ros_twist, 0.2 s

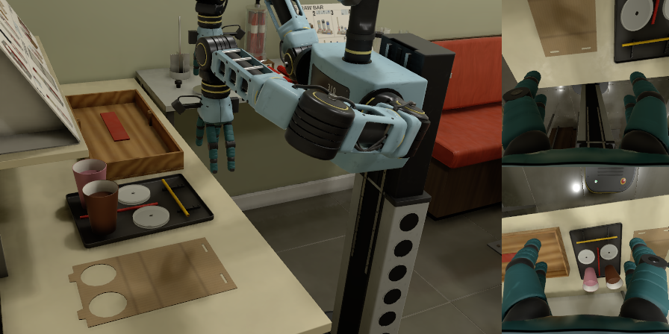R 349 -219 328, 0 0 -100, 0 100 0, 112, tips 19 -66 131, 19 66 131, -19 66 131, -19 -66 131. L 407 62 255, 0 0 -100, 0 -100 0, 112, tips 19 66 131, 19 -66 131, -19 -66 131, -19 66 131. Base. Camera 686 1063 769, -30 -83 -47, -95 32 5

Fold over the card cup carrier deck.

right_twist: {linear: {x: 0.002, y: 0.000, z: -0.001}, angular: {x: 0.00, y: 0.00, z: 0.00}}
right_gripper: {position: 0.112}
right_thumb: {thumb_x: 0.000, thumb_y: 0.000, thumb_z: 0.000}
right_index: {index_x: 0.000, index_y: 0.000, index_z: 0.000}
right_middle: {middle_x: 0.000, middle_y: 0.000, middle_z: 0.000}
right_ring: {ring_x: 0.000, ring_y: 0.000, ring_z: 0.000}
left_twist: {linear: {x: 0.002, y: 0.000, z: -0.001}, angular: {x: 0.00, y: 0.00, z: 0.00}}
left_gripper: {position: 0.112}
left_thumb: {thumb_x: 0.000, thumb_y: 0.000, thumb_z: 0.000}
left_index: {index_x: 0.000, index_y: 0.000, index_z: 0.000}
left_middle: {middle_x: 0.000, middle_y: 0.000, middle_z: 0.000}
left_ring: {ring_x: 0.000, ring_y: 0.000, ring_z: 0.000}
cmd_vel: {linear: {x: 0.181, y: 0.001}, angular: {z: -0.22}}
